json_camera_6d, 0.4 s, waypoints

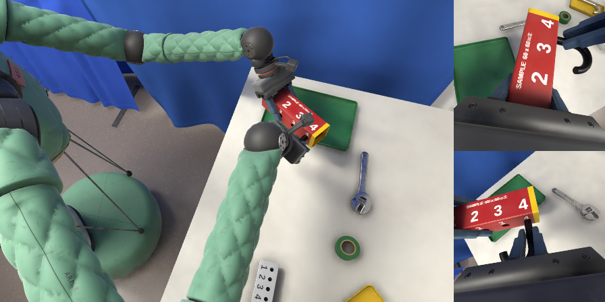R 191 -24 870, 53 -3 85, 65 66 -38, 15. L 173 -120 947, 45 79 42, -76 58 -28, 60. Camera 913, -3 -48 -88
{"right": {"position": [0.191, -0.024, 0.870], "rotation": [0.549, -0.752, -0.365, 0.647, 0.658, -0.384], "gripper": 0.015}, "left": {"position": [0.173, -0.120, 0.947], "rotation": [0.471, 0.195, -0.860, -0.761, 0.583, -0.285], "gripper": 0.060}}

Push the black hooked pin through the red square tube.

{"right": {"position": [0.198, -0.032, 0.873], "rotation": [0.548, -0.752, -0.367, 0.648, 0.659, -0.383], "gripper": 0.000}, "left": {"position": [0.172, -0.121, 0.946], "rotation": [0.467, 0.189, -0.864, -0.761, 0.583, -0.284], "gripper": 0.050}}
